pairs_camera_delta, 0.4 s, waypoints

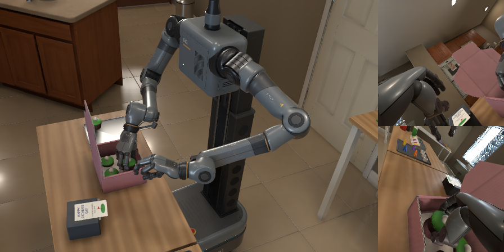R -252 155 1531, -5 81 58, -36 52 -77, 45, tips 17 15 124, 26 77 124, 6 76 125, -13 41 61. L -164 165 1278, -80 47 37, 60 66 46, 24, tips 17 -27 123, 25 -67 125, 6 -67 125, -13 -40 67. Base. Camera 1129, 5 -80 -60

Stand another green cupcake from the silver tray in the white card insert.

R: position x=-3 y=+19 z=+13 grip=-15 thumb thumb_x=+0 thumb_y=+3 thumb_z=+0 index index_x=+0 index_y=-2 index_z=+0 middle middle_x=+0 middle_y=-2 middle_z=+0 ring ring_x=+0 ring_y=+0 ring_z=+0 | L: position x=+0 y=+0 z=+0 grip=+1 thumb thumb_x=+0 thumb_y=+0 thumb_z=+0 index index_x=+0 index_y=+0 index_z=+0 middle middle_x=+0 middle_y=+0 middle_z=+0 ring ring_x=+0 ring_y=+0 ring_z=+1 | base forward=+0 left=+0 turn_left=+0.0
